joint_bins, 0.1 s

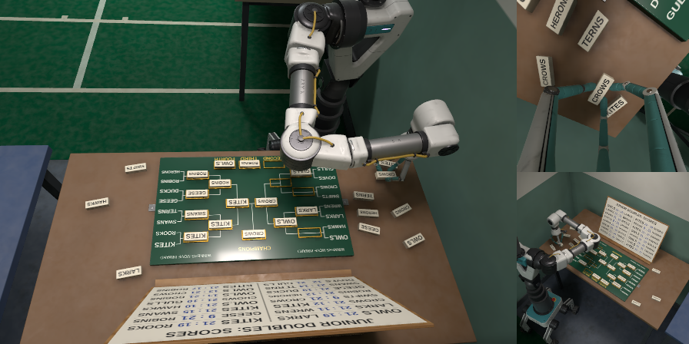R joints 84 24 -80 108 -99 99 94, 427 21 841, 0 1 -100, -98 18 0, 27, tips 0 -21 199, 16 11 199, -15 11 199. Torso joints 270. Base. Camera 825 -594 1743, -47 18 -87, 24 97 8

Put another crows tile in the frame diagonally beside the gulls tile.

127 141 130 137 130 128 124 18 128 128 128 128 128 128 128 128 128 128 128 128 128
